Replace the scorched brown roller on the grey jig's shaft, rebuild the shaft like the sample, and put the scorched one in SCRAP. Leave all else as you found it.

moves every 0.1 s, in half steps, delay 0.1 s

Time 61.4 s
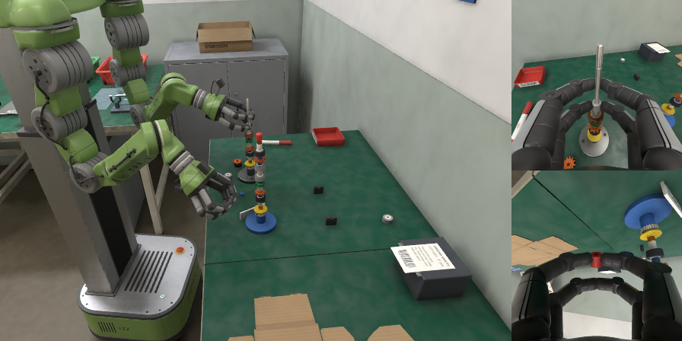C533 R480638417568567471540500592007t519489630i518512630m482505629r482495630e378637461 L492614499591538483482500402000t518508645i518493644m482488646r482513646e391634557

Ri497475480 L497412499
Ri497475480 L497410499i500496502
Ri497475480 L498414501
Ri497475480 L497420499
Ri497474480 L494448492m500502500
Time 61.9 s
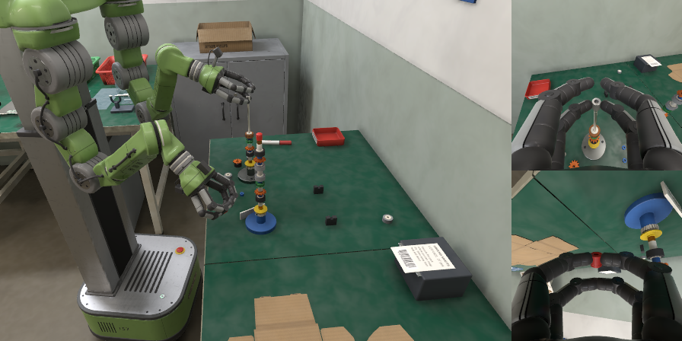C533 R480638417568567471540500592007t519489630i518512630m482505629r482495630e378637461 L492591498591538483482500402008t518512647i518488647m482487647r482513647e401628546

Ri497474480 L493478479r500498500
Ri497475480 L490514456r500498499
Ri497475480 L486544436499504498500m500503499
Ri497474480 L487564429499508498500
Ri497474480 L489574435500508500500m500503498r500498499
